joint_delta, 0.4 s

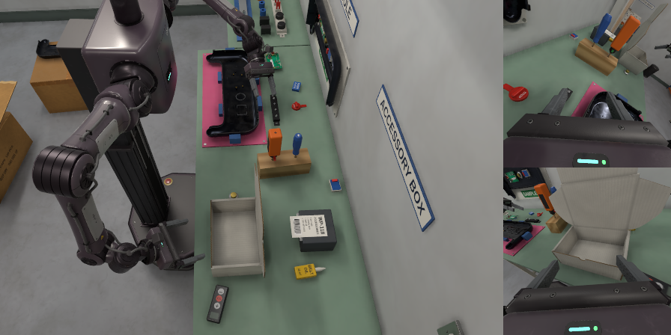R joints 19 113 -114 107 60 39 -102, 223 -464 153, 74 48 -48, 50 -86 -10, 110. L joints 30 76 -62 107 -24 26 -115, 439 180 123, 27 -83 -50, -82 -46 33, 74. Torso joints 825. Base. Camera 407 -906 1189, -1 56 -83, 100 2 0

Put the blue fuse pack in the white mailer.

L503525516506500359573500
